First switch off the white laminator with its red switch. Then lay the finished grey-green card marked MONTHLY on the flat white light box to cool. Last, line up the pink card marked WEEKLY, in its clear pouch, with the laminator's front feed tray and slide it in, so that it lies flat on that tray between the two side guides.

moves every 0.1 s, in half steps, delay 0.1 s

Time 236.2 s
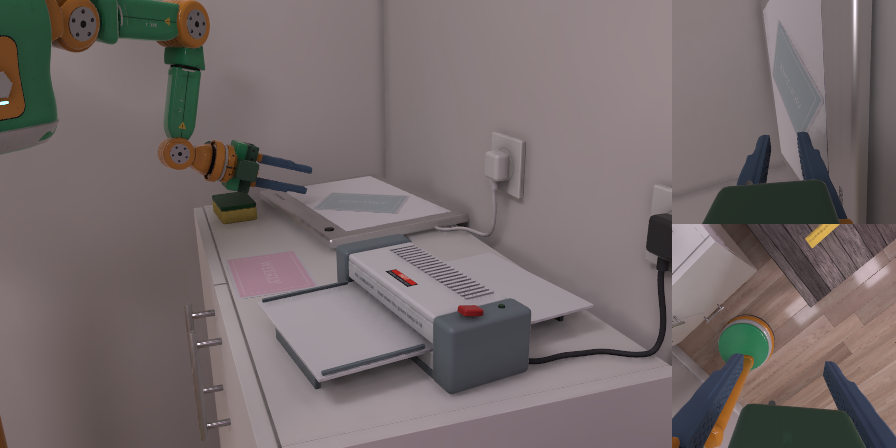C519 R418508340499600500451499413080e371464348 L483572531585535539468594486026e439500516

L496494501
hold
hold
L499500466501516504500
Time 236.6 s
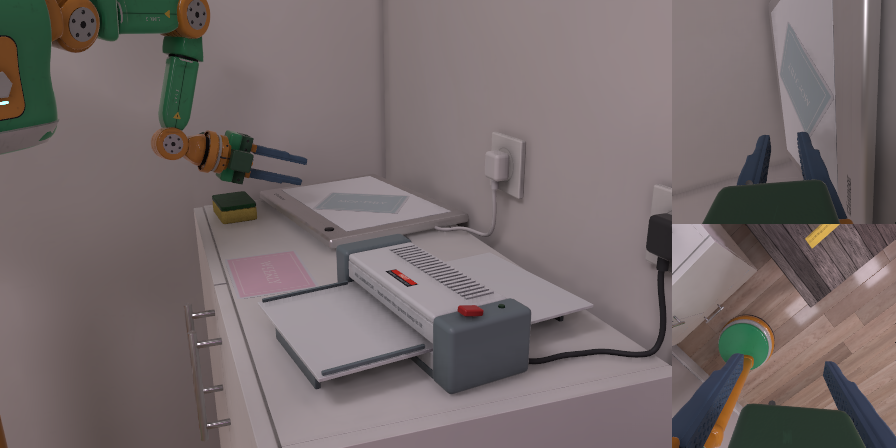C519 R418508340499600500451499413080e371464348 L482571531586534539469594486026e439500516

L499500431501530508500
L500500421501536508500
L500502423501536508500
L500502421501536508500
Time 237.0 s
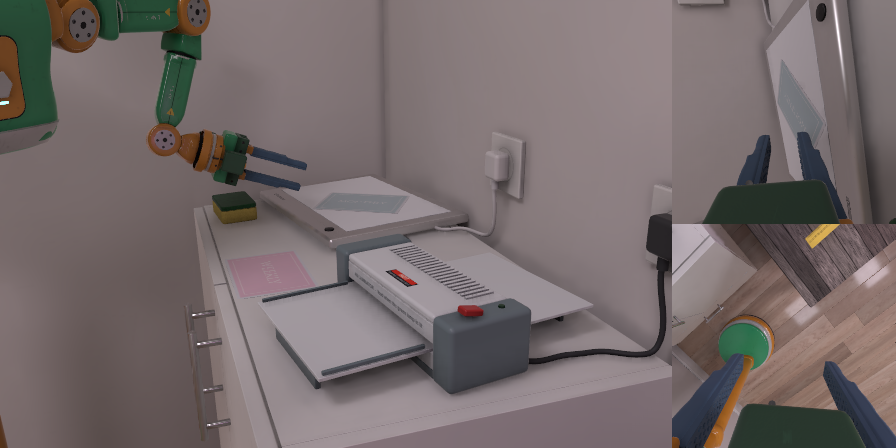C519 R418508340499600500451499413080e371464348 L482571517590539520461592494026e440498515

L500502421501538508500
L498502423502538510500
L496502420502538510500
L496502420501538508500
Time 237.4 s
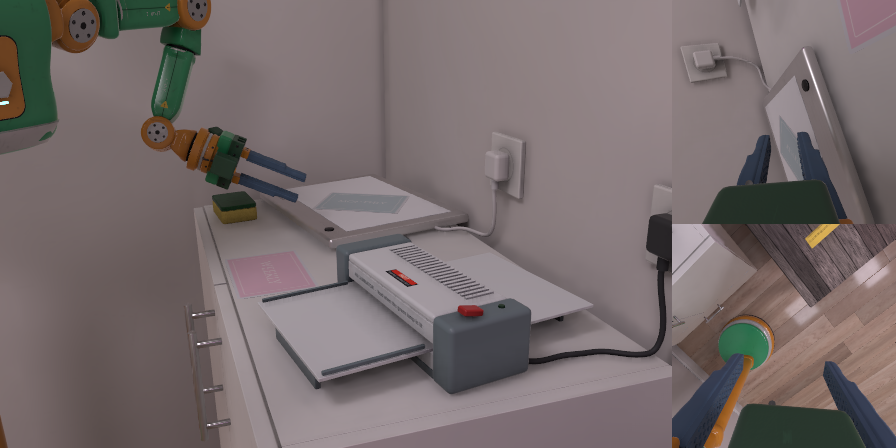C519 R418508340499600500451499413080e371464348 L483571500589545496455589507026e440496515

L496502422499538508500
L496500422500538510500
L494500422502538510500
L494500422501536508500
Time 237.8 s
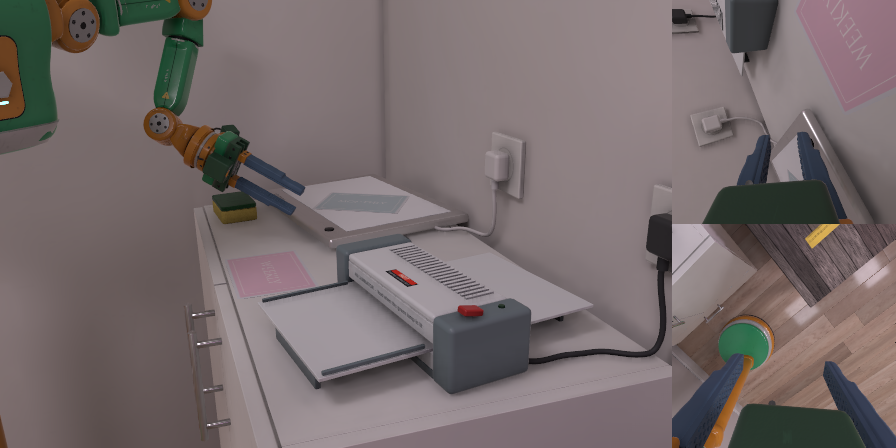C519 R418508340499600500451499413080e371464348 L482571483582551473453586520026e441492514

L494502424501536508500
L493512430501534508500
L493524442499530508500
L494546458499522506500
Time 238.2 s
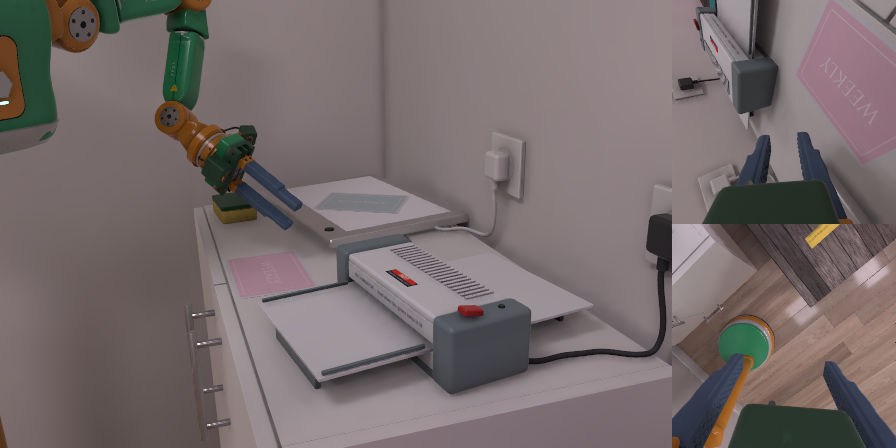C519 R418508340499600500451499413080e371464348 L481574467569556454455583532026e442493514

L496566474501512504500
L496556488500506502500
L495536497
L496518501
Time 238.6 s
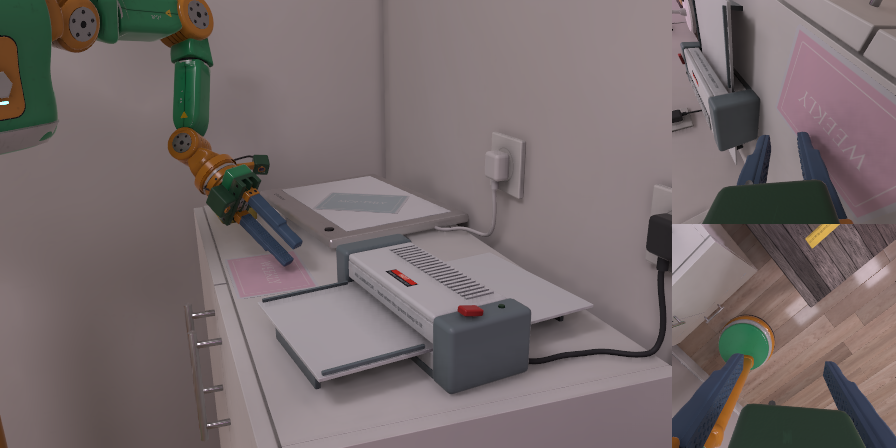C519 R418508340499600500451499413080e371464348 L481585462564556448456583536026e440505515

hold
hold
hold
L496506501
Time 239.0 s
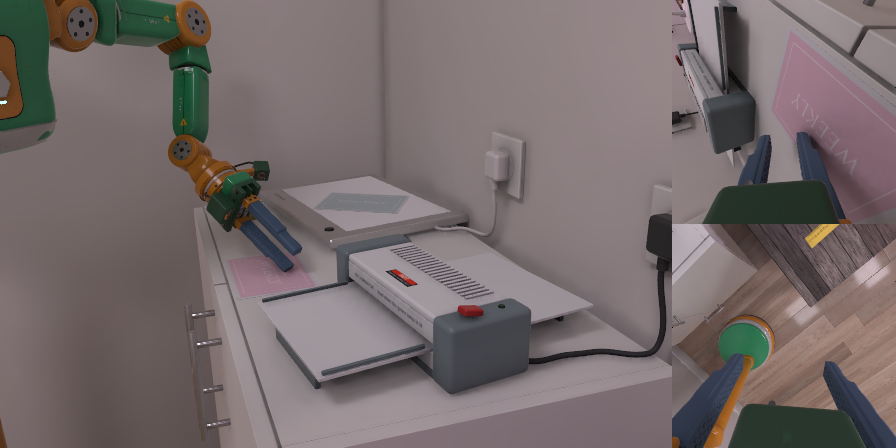C519 R418508340499600500451499413080e371464348 L481586462564556448457583536025e440506515

L494504501
L473504494
L448506488
L435506484
